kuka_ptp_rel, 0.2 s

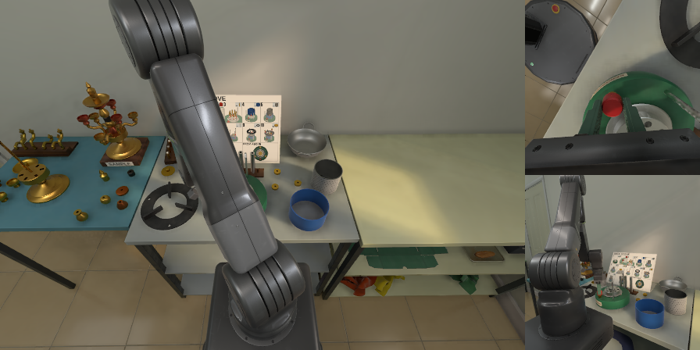R joints -33 45 116 0 19 -96, 382 134 875, 0 0 -100, 77 64 0, 31. Torso joints 535. Base. Head 0 48. Camera -89 2 1575, 67 0 -74, 0 -100 0

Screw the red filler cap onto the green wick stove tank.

PTP_REL {A1 0.09, A2 1.23, A3 -0.07, A4 -0.03, A5 -1.15, A6 -0.06}
GRIP(28.2)
